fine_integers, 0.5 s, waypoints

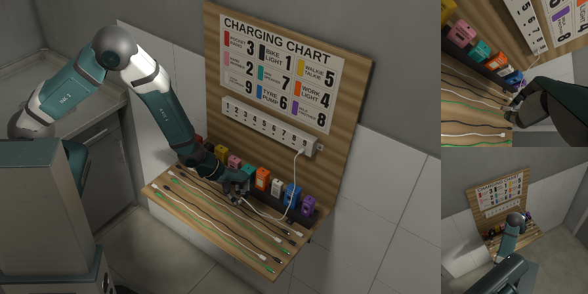R 55 -540 984, -27 -17 -95, 36 -93 6, 1, tips 17 36 124, 17 58 125, 7 45 63. Base. Camera -809 -468 1989, 74 -1 -67, -2 -100 0
5507,-54016,98450,29415,5272,-4602,77,1651,3555,12375,1661,5789,12510,676,4473,6264,0,0,0

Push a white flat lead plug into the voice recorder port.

5571,-54023,98436,29414,5263,-4610,0,1787,4839,11968,1839,4503,12017,675,4474,6252,1478,-15,-204
